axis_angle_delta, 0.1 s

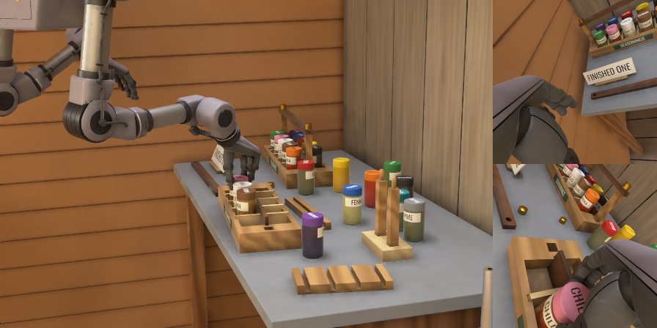R 384 -235 94, 0 0 -100, 98 18 0, 40, tips 15 18 124, 23 73 126, 5 73 125, -12 43 55, -28 40 51. L 385 300 266, 0 0 -100, -100 0 0, 96, tips 15 12 123, 26 -105 124, 5 -106 125, -16 -106 122, -40 -102 103. Base. Camera -840 -1558 588, 67 70 -24, 72 -69 -3

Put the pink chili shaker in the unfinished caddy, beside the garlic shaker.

right position: 0.0 0.0 -0.1; gripper: 2.7; thumb: 0.0 -0.1 0.0; index: 0.0 -0.1 0.0; middle: 0.0 -0.1 0.0; ring: 0.0 -0.1 0.1; little: 0.0 0.0 0.0
left position: 0.0 0.0 0.0; thumb: 0.0 0.0 0.0
